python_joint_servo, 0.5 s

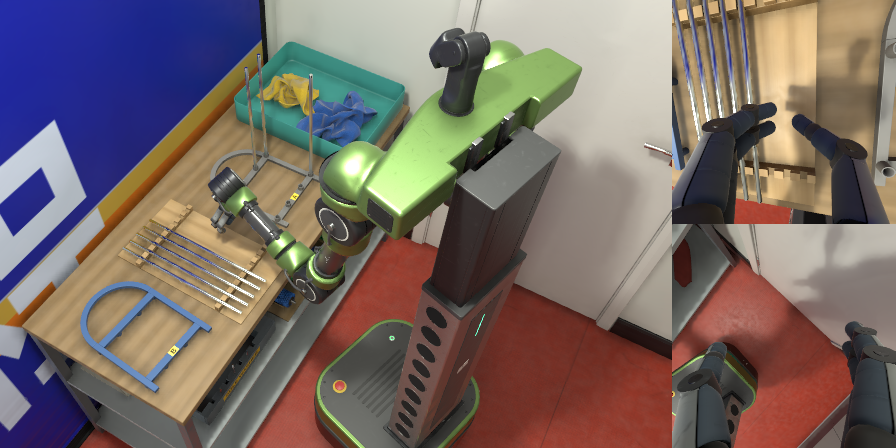R joints 79 1 94 27 -111 41, 205 -594 785, 8 -24 -97, -46 -87 18, 126, tips 0 -75 146, 12 74 147, -12 74 147. L joints 2 8 102 25 -95 95, 561 228 888, 20 26 -94, 13 -96 -24, 17, tips 0 17 145, 12 -16 147, -12 -16 147. Torso joints 658. Base. Camera -480 871 2496, 41 -44 -80, -70 -71 3
right.servo_j([1.380, 0.014, 1.635, 0.472, -1.945, 0.709])
right.gripper.move(0.126)
right.move_thumb(0.000, -0.075, 0.146)
right.move_index(0.012, 0.074, 0.147)
right.move_middle(-0.012, 0.074, 0.147)
left.servo_j([0.041, 0.143, 1.778, 0.444, -1.664, 1.652])
left.gripper.move(0.017)
left.move_thumb(0.000, 0.017, 0.145)
left.move_index(0.012, -0.016, 0.147)
left.move_middle(-0.012, -0.016, 0.147)
torso.move(0.658)
base.move(0.000, 0.000, 0.000)

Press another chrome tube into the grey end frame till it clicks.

left.servo_j([0.048, 0.198, 1.672, 0.270, -1.803, 1.851])
left.gripper.move(0.016)
